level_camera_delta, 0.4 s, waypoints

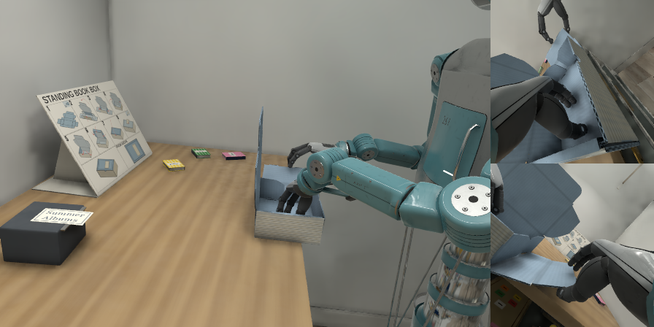R 202 375 1090, -62 79 0, -79 -62 1, 49, tips 15 14 124, 22 78 125, 4 78 125. L 143 421 821, -25 97 -2, 17 2 -99, 48, tips 14 -14 124, 21 -76 125, 4 -78 125. Base. Camera 439, 3 32 95, 100 -8 0

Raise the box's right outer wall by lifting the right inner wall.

R493441456500500500497t499502500i500500500m500500500 L501512498500499499498t502496501i501495501 B499500500
